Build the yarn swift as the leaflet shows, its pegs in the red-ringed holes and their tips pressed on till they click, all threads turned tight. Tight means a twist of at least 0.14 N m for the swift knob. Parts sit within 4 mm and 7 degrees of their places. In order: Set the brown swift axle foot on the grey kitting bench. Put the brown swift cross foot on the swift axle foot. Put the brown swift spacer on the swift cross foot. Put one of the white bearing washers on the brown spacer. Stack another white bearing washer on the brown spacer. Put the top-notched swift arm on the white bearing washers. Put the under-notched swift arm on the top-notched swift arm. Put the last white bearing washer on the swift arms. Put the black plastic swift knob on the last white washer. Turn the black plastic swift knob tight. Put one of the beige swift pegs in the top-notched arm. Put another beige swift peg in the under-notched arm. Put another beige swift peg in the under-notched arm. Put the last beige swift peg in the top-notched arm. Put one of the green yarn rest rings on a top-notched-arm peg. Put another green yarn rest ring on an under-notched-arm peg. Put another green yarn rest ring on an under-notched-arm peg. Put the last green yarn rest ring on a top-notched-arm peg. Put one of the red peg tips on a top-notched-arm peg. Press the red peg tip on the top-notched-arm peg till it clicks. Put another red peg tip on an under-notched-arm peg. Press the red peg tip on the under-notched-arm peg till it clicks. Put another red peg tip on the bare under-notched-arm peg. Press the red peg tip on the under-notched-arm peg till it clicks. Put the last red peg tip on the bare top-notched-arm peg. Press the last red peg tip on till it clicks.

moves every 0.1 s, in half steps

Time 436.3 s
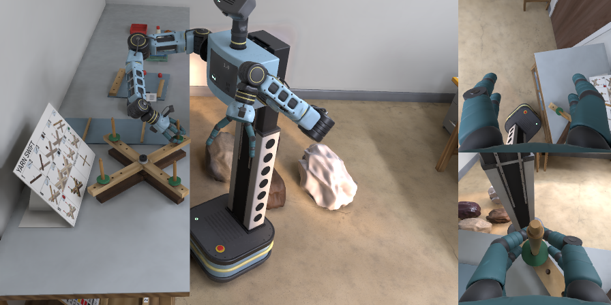C538 R467767622574565518523500403000t519493631i519508630m481530631r481471631e417697680 L517689504480588456402484513112t519566631i519434631m481434631r481566631e586688540

Rt500470501i500528501m500506500r500493500
Rt500475499i500525500m500507500r500493500
Rm500505500
Rt500495499
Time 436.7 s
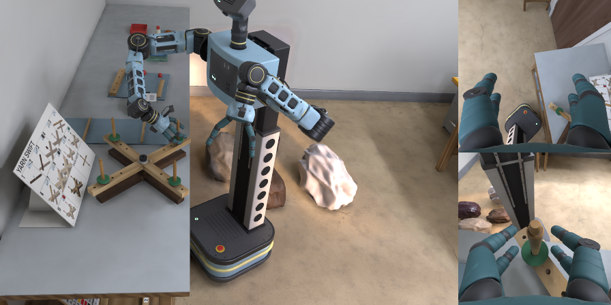C538 R467767622574565518523500403054t519464631i519534631m481536631r481464631e417697680 L517689504480588456402484513112t519566631i519434631m481434631r481566631e586688540

Rr500499500
hold
hold
R502470502
R502440502i500499500
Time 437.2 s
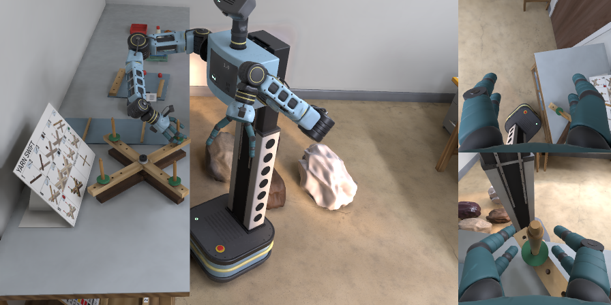C538 R467766622574565518523500403058t519463631i519537631m481537631r481463631e417696680 L517689504480588456402484513112t519566631i519434631m481434631r481566631e586688540

R502404502
R502382502
R501368504
R498366510500496500500t500506500i500494500m500495500r500505500
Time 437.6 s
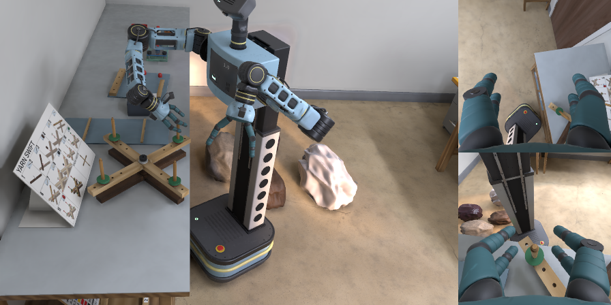C538 R467749622574565517523500403057t519463631i519537631m481537631r481463631e416687684 L517689504480588456402484513112t519566631i519434631m481434631r481566631e586688540

R487390534498488502500t500510500i500495500
R471424562496478501500t500505500i500495500m500495500r500505500
R458468590493468503500t500505500i500495500m500495500r500505500
R448504608491462504500t500503500i500495500m500495500r500505500
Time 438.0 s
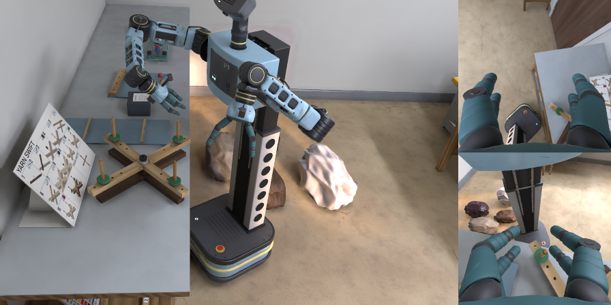C538 R463734630571567523532498405045t519470631i519531631m481532631r481468631e416680692 L517689504479588457402484513112t519566631i519434631m481434631r481566631e586688540

R444526617491458506500i500495500m500495500r500505500
R444536619491456506500t500503499i500496499m500496499r500504499
R443540621491454506500t500505499i500492499m500492499r500508499
R443540621491454506500t500502500i500497500m500497500r500503500
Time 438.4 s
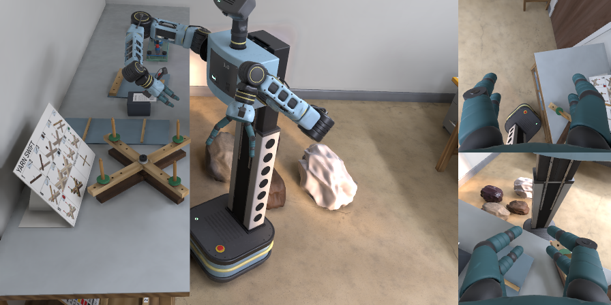C538 R454739649562571534554493416035t519475630i519526631m481526630r481474631e417682705 L517689504479588457402484513112t519566631i519434631m481434631r481566631e586688540

R443540623491454506500t500499501i500501501m500500501r500500501e514508582
R441540623490454508500
R441540623490454508500r500498500
R443540621490454508500i500501500
